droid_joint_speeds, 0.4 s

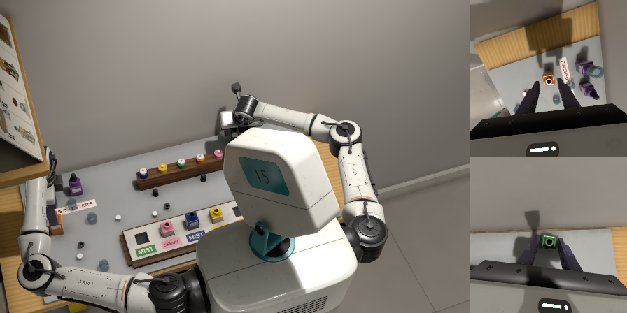R joints 87 22 -100 65 -109 65 61, 676 -167 59, 41 -7 -91, -18 -98 0, 47. L joints 69 57 -58 76 -104 101 96, 515 440 111, 0 0 -100, 99 -15 0, 47. Torso joints 348. Base. Camera -544 404 1728, 54 -26 -80, -35 -94 7

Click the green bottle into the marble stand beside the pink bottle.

[0.00, -0.01, 0.00, -0.01, 0.01, 0.00, -0.01, 0.83, 0.00, 0.00, 0.00, 0.00, 0.00, 0.00, 0.00, 0.63, 0.000, 0.000, 0.000, 0.000]
